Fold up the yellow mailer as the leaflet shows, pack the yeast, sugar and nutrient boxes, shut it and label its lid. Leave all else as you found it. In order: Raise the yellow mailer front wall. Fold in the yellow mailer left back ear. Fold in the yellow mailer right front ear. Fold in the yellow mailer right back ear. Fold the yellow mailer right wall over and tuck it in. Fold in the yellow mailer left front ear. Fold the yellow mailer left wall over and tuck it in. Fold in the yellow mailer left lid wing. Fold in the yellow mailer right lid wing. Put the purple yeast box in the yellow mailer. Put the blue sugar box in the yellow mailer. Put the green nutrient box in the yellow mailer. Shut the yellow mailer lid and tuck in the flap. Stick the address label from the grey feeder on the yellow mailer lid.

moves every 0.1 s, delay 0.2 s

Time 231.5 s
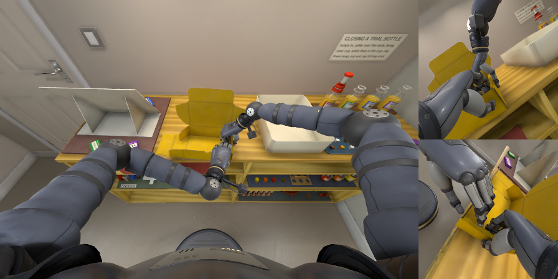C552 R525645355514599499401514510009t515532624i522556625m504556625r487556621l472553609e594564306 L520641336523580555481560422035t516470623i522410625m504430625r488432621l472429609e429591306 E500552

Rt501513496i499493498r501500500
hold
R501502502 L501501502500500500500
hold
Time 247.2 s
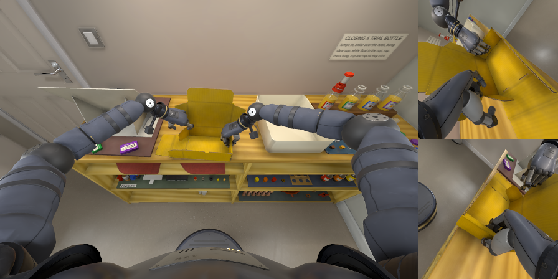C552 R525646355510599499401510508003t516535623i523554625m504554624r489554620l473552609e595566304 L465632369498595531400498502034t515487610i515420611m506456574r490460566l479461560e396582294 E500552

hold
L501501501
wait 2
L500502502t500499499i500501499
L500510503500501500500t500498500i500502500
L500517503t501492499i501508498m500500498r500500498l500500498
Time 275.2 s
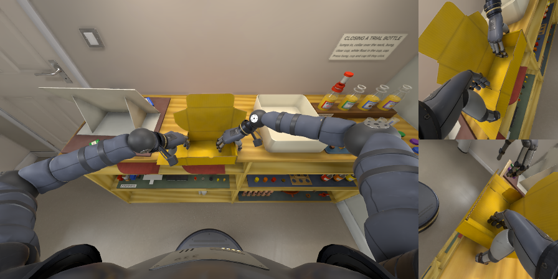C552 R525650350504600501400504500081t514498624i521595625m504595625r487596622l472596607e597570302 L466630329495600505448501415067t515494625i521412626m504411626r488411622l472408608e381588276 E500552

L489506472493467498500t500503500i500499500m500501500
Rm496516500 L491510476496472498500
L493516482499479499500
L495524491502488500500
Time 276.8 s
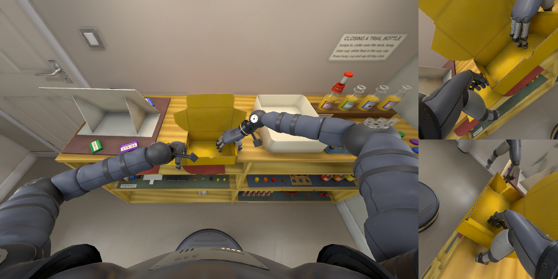C552 R525651350505600501400505500082t514498624i521595625m504595625r487596622l472596607e597570302 L471642331499600498487497401067t515494625i521413626m504412626r488411622l472410609e392598280 E500552

L525500487495490500500
L519500484495489500500
L513500485495490500500
L503501497497497500500
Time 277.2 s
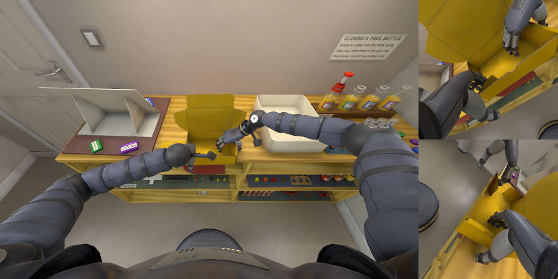C552 R525651350504600501400504500081t514498624i521595625m504595625r487596622l472596607e597570302 L481641326500600493500493400068t515494625i521410625m504412626r488411622l472410609e402604284 E500552

L495502509500503500500i501502501
L490502515502506500500i501503501m500502500
L488502515503506500500
L486503513503506500500i500503500
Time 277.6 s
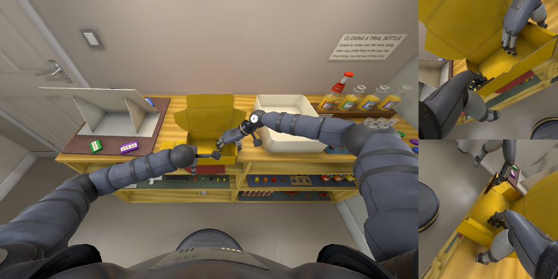C552 R525651350504600501400504500081t514498624i521595625m504595625r487596622l472596607e597570302 L481641326500600491502491400068t515494625i521410625m504411626r488411622l472410609e404605285 E500552

L485503512503506500500
L485502510502506499500
L486502508502505499500
Rm497515501 L486502507501505500500i499500500
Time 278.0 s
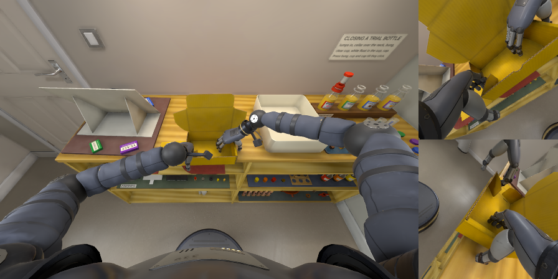C552 R525651350504600501400504500081t514498624i521595625m504595625r487596622l472596607e597570302 L475642330499600496493496400067t515494625i521412625m504412626r488411622l472410609e397602282 E500552

L486501505501505500500e485489495
L487501504500504500500i500499500
L488502503500503500500
L489502502
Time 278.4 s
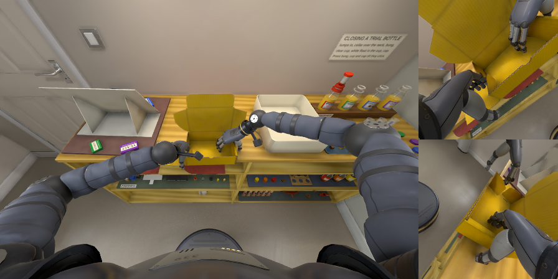C552 R525651350504600501400504500081t514498624i521595625m504595625r487596622l472596607e597570302 L470642332499600498486497401067t515494625i521412625m504412626r488411622l472410609e391598279 E500552

L489502501
L488502499
L486502497
L491501498
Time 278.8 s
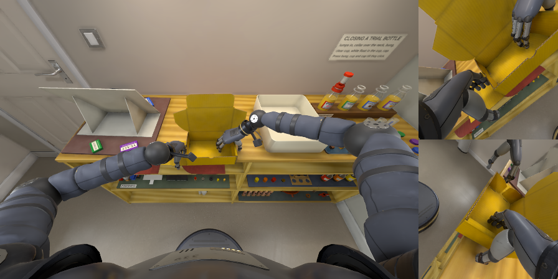C552 R525651350504600501400504500081t514498624i521595625m504595625r487596622l472596607e597570302 L465642331499600498485498401067t515494625i521412625m504412626r488411622l472410609e387596276 E500552

L496501501
Rm497515501
hold
L497500502t500499500i500504500m500504500r500504500l500505500
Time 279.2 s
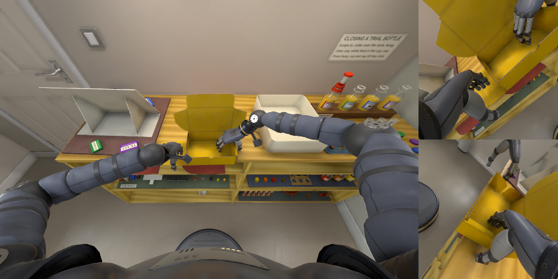C552 R525651350505600501400505500081t514498624i521595625m504595625r487596622l472596607e597570302 L463642330499600498485498401067t515494625i521412625m504412626r488411622l472410609e385595275 E500552

L485489497t500491500i500512500m500512500r500512500l500513500
R501515499 L473481492500501499500i500512500m500512500r500512500l500512500
L473489489502502499500t500491499i500511500m500507499r500511500l500505500
R502515498m497514501 L478504488504503499500t500492499i500505500m500505499r500505500l500503500
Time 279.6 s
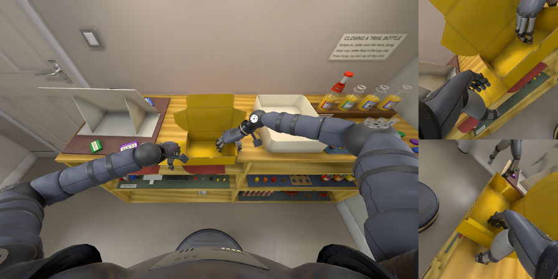C552 R524651350504600501400504500081t514498624i521595625m504595625r487596622l472596607e597570302 L459638328499600498485498401056t515490625i521419625m504419626r488419622l473419609e382593273 E500552

L483514488505503499500t500497499
L484516489505503499500t501485497i500509498m500507499
L485516489505504499500t500501500i500501500m501500500l500501500
L484516489505504499500t501488498i500506499m500503500
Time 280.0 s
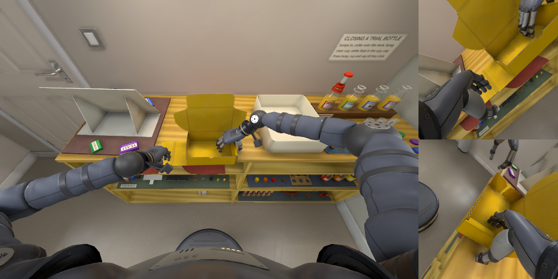C552 R525651350504600502400504500082t514498624i521595625m503596625r487596622l472596607e598570302 L449640322501600505481505402037t515480624i521428625m504427625r488426622l472424609e371585260 E500552

L484517489504504498500t499504502i500495501m500498501
L485517489504504498500
Rm498512502 L486519490505503499500t499506501
Rm499512502 L487522491505503499500i500499500
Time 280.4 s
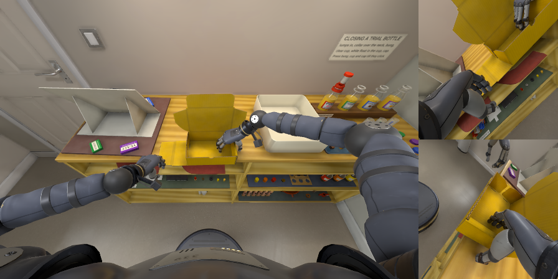C552 R525651350504600502400504500082t514498624i521595625m503596625r487596622l472596607e598570302 L443647317503599513475513404034t515477624i521428625m504428625r488426622l472424609e366580250 E500552

L490528495505504498500
L492534500505504498500
L496540503505504498500e507518496
L498542505505504499500e510523497
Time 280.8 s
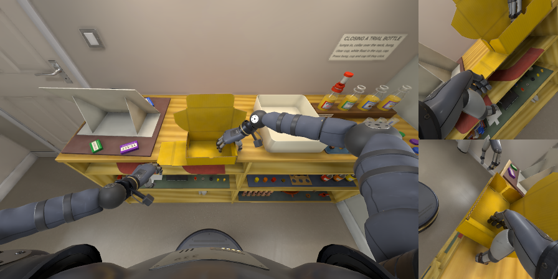C552 R525651350504600502400504500082t514498624i521595625m504595625r487596622l472596607e598570302 L439658314506598520470521407037t515479624i521427625m504427625r488426622l472424609e366581245 E500552

L500536509504503499500e511524498
L499526514503502499500e510520501
L499516519502501499500e508514506
Rm498512501 L499506522
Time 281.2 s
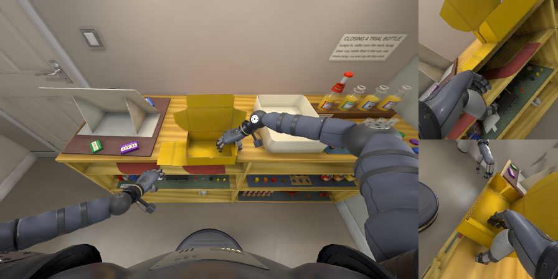C552 R525651350504600502400504500082t514498624i521595625m504595625r487596622l472596607e598570302 L439672317509596526466528410037t515479624i521427625m504427625r488426622l472424609e370590244 E500552

L498489515499501500500
L497473507497504501500
L496465502496506502500
L498464502496507502500
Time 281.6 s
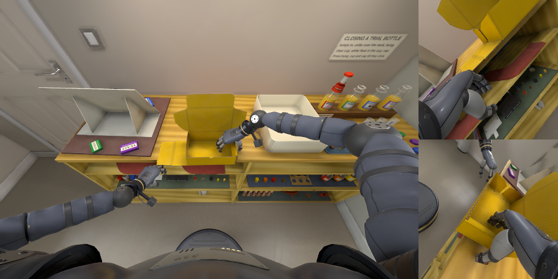C552 R525651350504600502400504500082t514498624i521595625m504595625r487596622l472596607e598570302 L438670322510596526465528411037t515479624i521427625m504427625r488426622l472424609e370590247 E500552

Rm498511501 L501465503495509502500
L504466504495511502500
L506467506494513503500
L507470507493515504500
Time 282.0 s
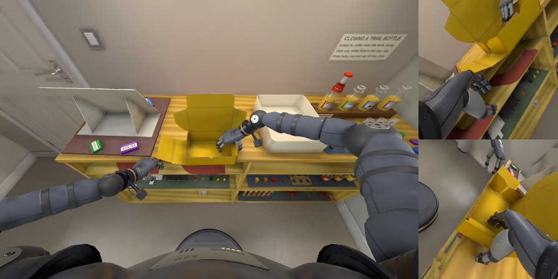C552 R525651350504600502400504500082t514498624i521595625m504595625r487596622l472596607e598570302 L439653322509598518452520415037t515479624i521427625m504427625r488426622l472424609e365574251 E500552

Rm499511501 L508473509494517504500
L510476510495518504500m500499500
L511480511496518503500
L512483511497519502500
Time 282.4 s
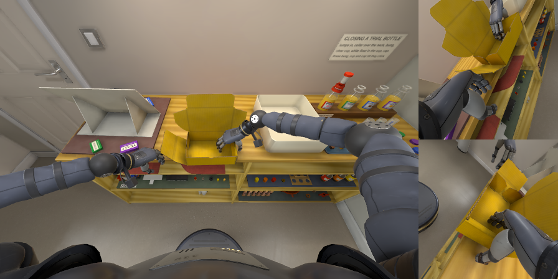C552 R525651350504600502400504500082t514498624i521595625m504595625r487596622l472596607e598570302 L442641324506599509432510427037t515479624i521427625m504427625r488426622l472424609e364565257 E500552

L512486512498519500500
L511488513499519499500e506496518
L511491514500519498500e507497519
L512493515501519497500i500499500
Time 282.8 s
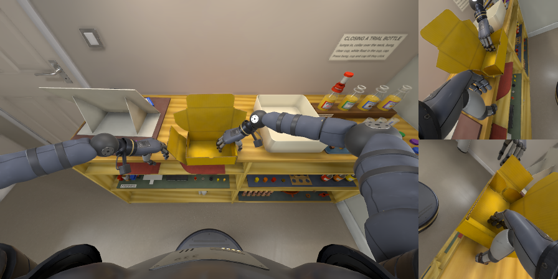C552 R525651350504600502400504500082t514498624i521595625m504596625r487596622l472596607e598570302 L446635327506600505417508445037t515479624i521428625m504427625r488426622l472424609e366563263 E500552

L512495516501518495500
L513496517501518494500
Rm498510501 L514498518502517493500
L514499519502516491500
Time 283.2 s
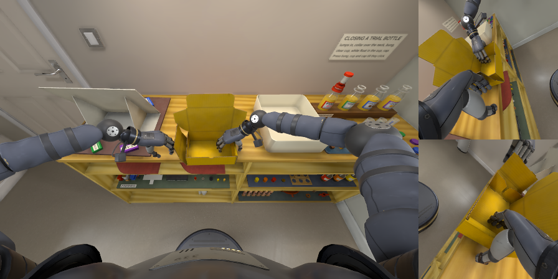C552 R525650350504600502400504500082t514498624i521595625m504595625r487596622l472596607e598570302 L452631334514599504405514473038t515479624i521427625m504427625r488426622l472424609e371565273 E500552

L514500519501515489500
L514501520501514487500
L512503520501512486500
L509504519501510486500
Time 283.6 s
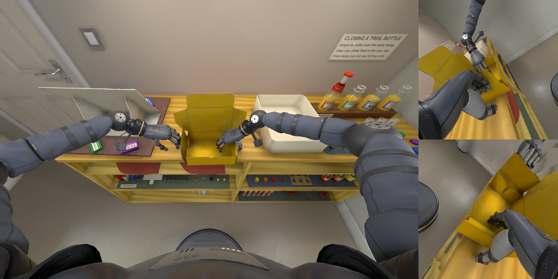C552 R525651350504600502400504500082t514498624i521595625m504595625r487596622l472596607e598570302 L459630341530595501405530495038t515479624i521427625m504427625r488426622l472424609e377573281 E500552

L505503513500506490500
hold
Rm498510502
hold
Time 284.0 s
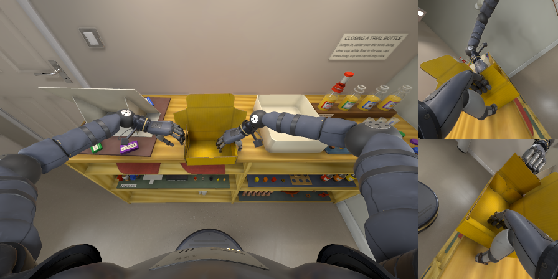C552 R525651350504600502400504500082t514498624i521595625m504595625r487596622l472596607e598570302 L462630345543590498410544505037t515479624i521427625m504427625r488426622l472424609e383579284 E500552

hold
hold
L508502506500497497500e501499501
Rm499510502 L517504509500494494500m501499500e505505503
L521506510500495495500e508510503
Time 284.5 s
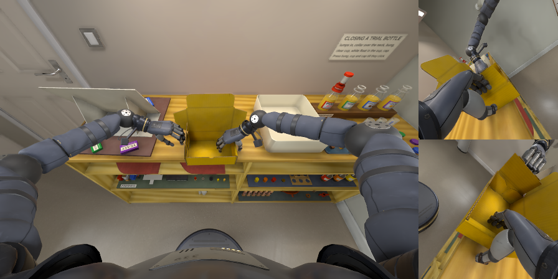C552 R525651350504600502400504500082t514498624i521595625m504595625r487596622l472596607e598570302 L462630345544590499410544504037t515479624i521427625m504427625r488426622l472424609e383579285 E500552

L521508509500497496500m500498500e511511506
L519510509e512509508
L517512509499499501500
Rm499511502 L513513508499499507500i500495501
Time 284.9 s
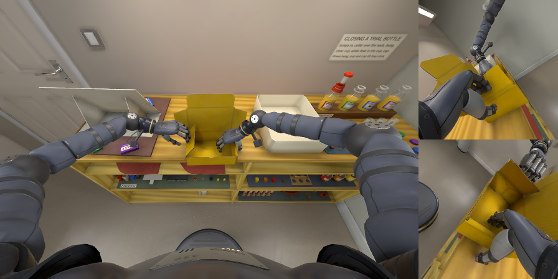C552 R525651350504600502400504500081t514498624i521595625m504595625r487596622l472596607e598570302 L471632348550586502414550499035t515479624i521430624m505428625r488426622l472424609e387583287 E500552

L510512506500500512500
L507510504500500516500i499497501
L506509503499500518500i499500500m499499501
L505508503499500519500i500501500
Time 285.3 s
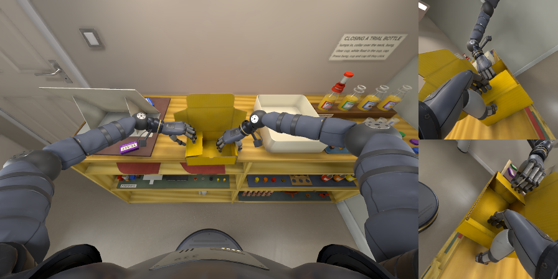C552 R525651350504600502400504500082t514498624i521595625m504595625r487596622l472596607e598570302 L475636350540592502408540498038t515479624i521426625m504427624r488426622l472424609e391580292 E500552

L505509503499500520500
L505510502499500520500m500499501e516476520
L504511502499500519500i500501500e518475520
L503512502499500519500m500500501e521479519
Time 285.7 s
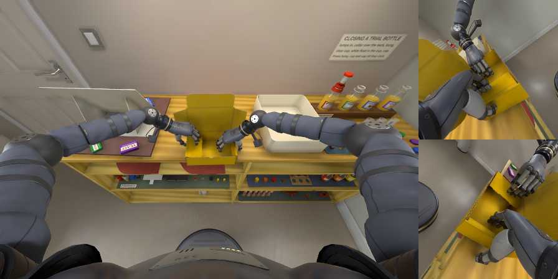C552 R525651350504600502400504500082t514498624i521595625m504595625r487596622l472596607e598570302 L477639350513599501401513498039t515480624i521426626m503426625r488426622l472424609e396570300 E500552

L503512502499500518500t500500501i500505500r500505500l500505500e522484517
L501510503499500512500t501492499i500504499m500503499r500506500l500506500
L498508503499500505500
L497508502t501489498m501503499r500504500l500503500
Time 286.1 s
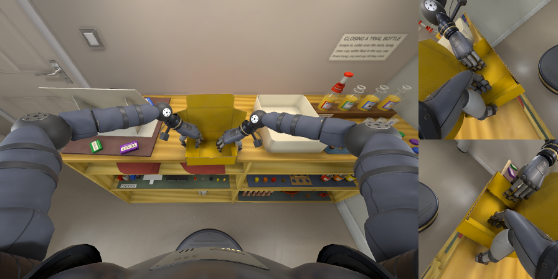C552 R525651350504600502400504500082t514498624i521595625m504595625r487596622l472596607e598570302 L477642350489599501401489498039t515481624i521428625m504425626r488427622l472425609e402564305 E500552

L497508502500500501500i500502500
L498508502t500491499i500503500m500502500
L499507502t500492499i500503500m500502500r500502499l500501500
L498507502499500500500t500491499i500504500m500502500r500503499
